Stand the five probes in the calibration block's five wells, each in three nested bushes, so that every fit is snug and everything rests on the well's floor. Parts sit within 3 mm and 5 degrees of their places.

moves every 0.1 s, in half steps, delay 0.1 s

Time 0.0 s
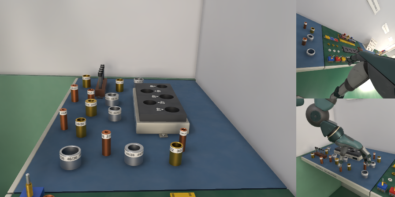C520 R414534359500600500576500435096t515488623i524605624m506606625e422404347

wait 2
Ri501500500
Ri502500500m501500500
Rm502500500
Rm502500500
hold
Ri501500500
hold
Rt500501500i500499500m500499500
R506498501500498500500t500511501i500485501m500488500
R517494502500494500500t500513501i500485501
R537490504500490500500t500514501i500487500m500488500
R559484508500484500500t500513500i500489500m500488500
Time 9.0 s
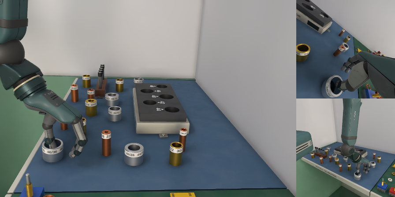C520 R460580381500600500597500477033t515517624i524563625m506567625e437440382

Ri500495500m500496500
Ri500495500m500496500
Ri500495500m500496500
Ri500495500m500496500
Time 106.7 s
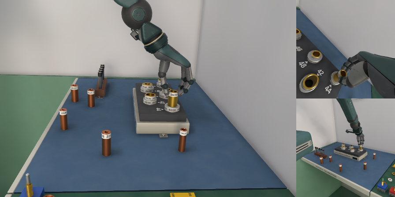C520 R523561433500600500598500517021t515530624i524565626m507565625e439441415

R499526497i499493498m500496499
R500532500
R500528500
R500518500t500507498i499495499m500497499
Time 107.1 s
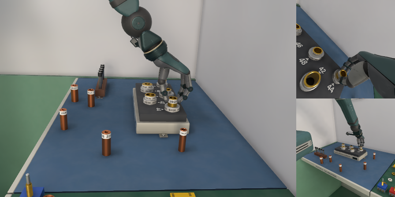C520 R523567433500600500598500517021t515530624i524565625m507565625e440446415

R498508499t500503500i500499500m500499500
Rt500499500i500501500m500501500
R500500500t500497500i500504500m500503500
Rt500496500i500505500m500505500
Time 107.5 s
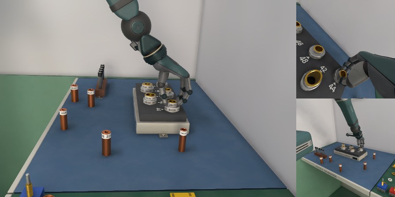C520 R523568433500600500599500517024t515527625i524567626m507567625e441447415

hold
hold
hold
Rt500499500m500499500
Rm500499500
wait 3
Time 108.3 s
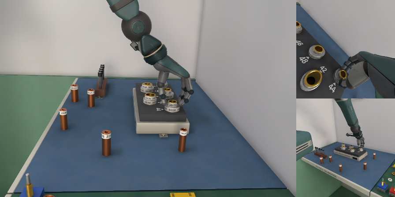C520 R523568433500600500598500517031t514524625i524570626m507570625e441447415

hold
R500490500
R500480496t501503500i500499500m500499500
R501472476500504500500t501507498i499497499m499497499
R505472453500508500500t501502500i500499500m500499500
R509480428500512500500i500498500m500499500
